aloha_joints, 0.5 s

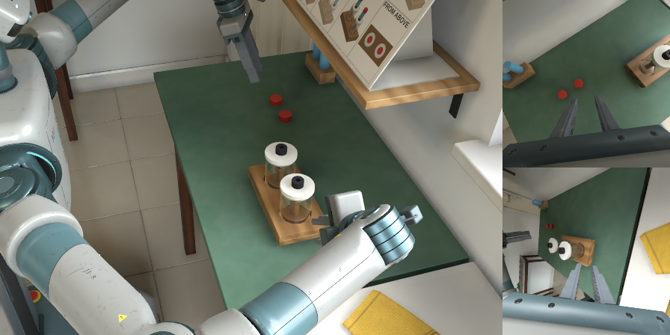R joints 103 68 -93 90 -44 81 -158, 580 -344 944, 0 71 -71, 1 -71 -71, 26. L joints 104 46 -82 112 93 -87 41, 612 195 953, 30 -16 -94, -44 -90 1, 42. Torso joints 520. Base. Camera 251 -992 1720, 21 72 -66, 96 -27 1
[1.807, 0.811, -1.429, 1.959, 1.616, -1.525, 0.715, 0.33, 1.796, 1.184, -1.628, 1.576, -0.763, 1.406, -2.761, 0.20, 0.520, 0.000, 0.000, 0.000]

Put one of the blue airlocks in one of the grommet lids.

[1.779, 0.937, -1.462, 1.743, 1.548, -1.525, 0.578, 0.33, 1.796, 1.184, -1.629, 1.575, -0.764, 1.406, -2.761, 0.20, 0.520, 0.000, 0.000, 0.000]
